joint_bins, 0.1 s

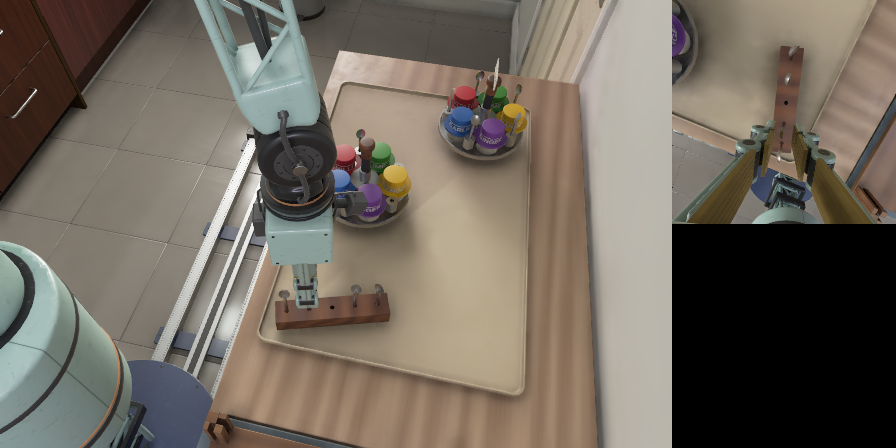R joints 68 30 141 -2 10 7, 211 -449 931, 0 0 -100, -96 -28 0, 26. Torso joints 156. Camera -180 -590 1684, 57 13 -81, 23 -97 0

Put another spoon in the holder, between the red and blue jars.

128 128 128 128 128 128 38 128
